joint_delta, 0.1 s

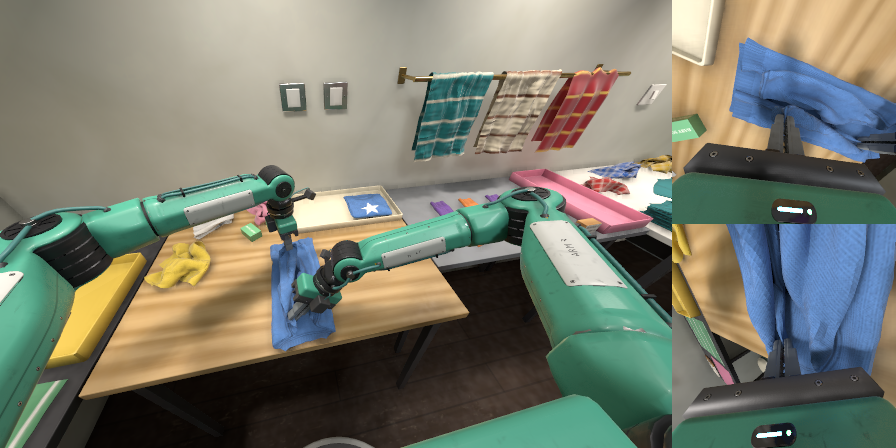R joints 87 35 -107 119 -92 35 77, 452 22 808, -4 64 -76, 4 -76 -64, 3. L joints 90 17 -92 81 90 -87 -12, 645 22 868, 1 -1 -100, -97 -25 0, 3. Torso joints 534. Base. Head -12 38. Camera 140 -18 1337, 76 -16 -62, -21 -98 0

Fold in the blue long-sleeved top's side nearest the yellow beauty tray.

R496500498498497497499498 L483490492477486516422498 T504 B500500500
